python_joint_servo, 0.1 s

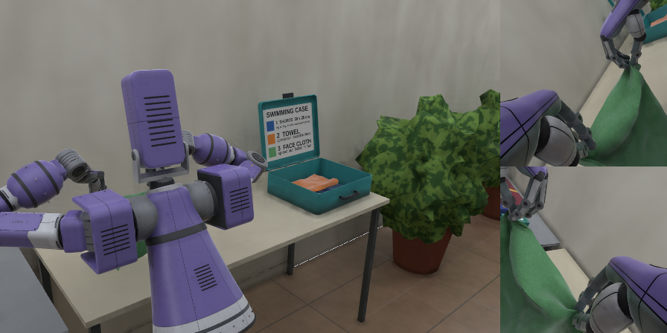R joints 106 60 -50 142 74 -90 51, 405 -134 316, 13 0 -99, 90 43 12, 0, tips 17 42 122, 21 59 125, 3 56 125, -12 52 122. L joints 111 56 -58 139 77 -74 43, 404 71 320, 14 -12 -98, -74 65 -19, 0, tips 15 -51 120, 24 -51 124, 4 -56 125, -13 -51 122. Torso joints 426. Base. Camera -941 529 922, 73 -60 -33, -63 -78 3
right.servo_j([1.845, 1.041, -0.868, 2.481, 1.289, -1.564, 0.889])
right.gripper.move(0.000)
right.move_thumb(0.017, 0.042, 0.122)
right.move_index(0.021, 0.059, 0.125)
right.move_middle(0.003, 0.056, 0.125)
right.move_ring(-0.012, 0.052, 0.122)
left.servo_j([1.931, 0.981, -1.015, 2.429, 1.337, -1.299, 0.751])
left.gripper.move(0.000)
left.move_thumb(0.015, -0.051, 0.120)
left.move_index(0.024, -0.051, 0.124)
left.move_middle(0.004, -0.056, 0.125)
left.move_ring(-0.013, -0.051, 0.122)
torso.move(0.426)
base.move(0.000, 0.000, 0.000)

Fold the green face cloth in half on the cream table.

right.servo_j([1.878, 0.995, -0.919, 2.480, 1.232, -1.700, 1.002])
right.move_thumb(0.019, 0.068, 0.109)
right.move_index(0.020, 0.039, 0.117)
right.move_middle(0.004, 0.048, 0.121)
left.servo_j([1.929, 0.933, -1.037, 2.415, 1.302, -1.315, 0.776])
left.move_thumb(0.019, -0.069, 0.110)
left.move_index(0.020, -0.038, 0.118)
left.move_middle(0.004, -0.048, 0.121)
